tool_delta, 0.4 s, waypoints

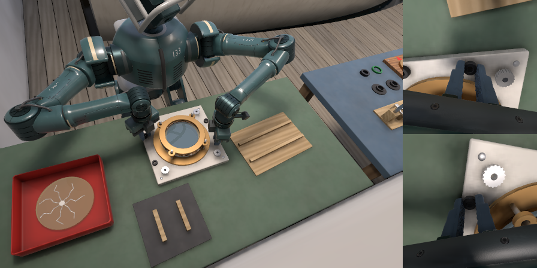R -126 767 469, 0 100 1, 71 -1 71, 18. L 148 767 467, 0 100 0, 8 0 -100, 18. Base. Camera 1652, 10 84 53, 99 -11 0

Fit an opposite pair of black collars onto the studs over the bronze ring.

R496515424500500506492 L485508421500500479492 B500500500
